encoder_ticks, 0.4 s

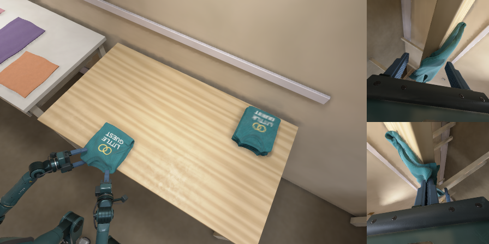R joints 2 4 -19 118 -152 52 84, 483 -17 818, 71 62 -34, -42 -2 -91, 2. L joints -1 20 -9 117 -139 45 84, 503 145 798, 79 -50 -36, 42 1 91, 82. Torso joints 298. Base. Camera 428 -434 1844, 42 19 -89, 47 -88 3
2073,2097,1827,3388,323,2637,3004,2,2037,2271,1946,3379,463,2559,3001,82,298,0,0,2048

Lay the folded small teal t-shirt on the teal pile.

2073,2097,1827,3388,323,2636,3004,0,2051,2269,1943,3359,469,2556,2994,82,298,0,0,2048
